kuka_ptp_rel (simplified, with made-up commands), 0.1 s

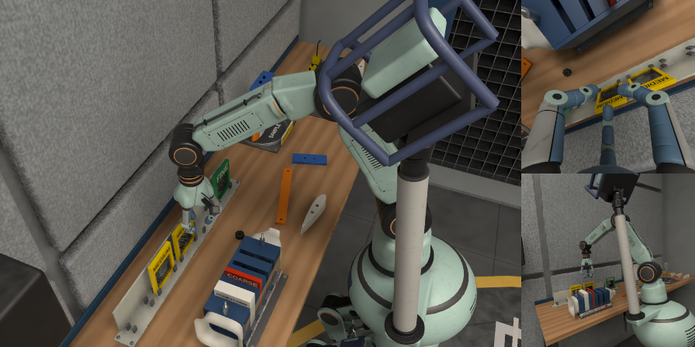R joints -22 15 96 -4 60 -8, 435 179 199, -1 0 -100, 85 53 -1, 33, tips 0 -25 146, 21 12 146, -21 12 146. Torso joints 227. Base. Camera -30 873 1148, 28 -67 -69, -92 -39 0

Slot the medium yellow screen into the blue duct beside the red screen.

PTP_REL {A1 1.26, A2 1.08, A3 -1.88, A4 0.47, A5 0.47, A6 2.46}
GRIP(32.4)
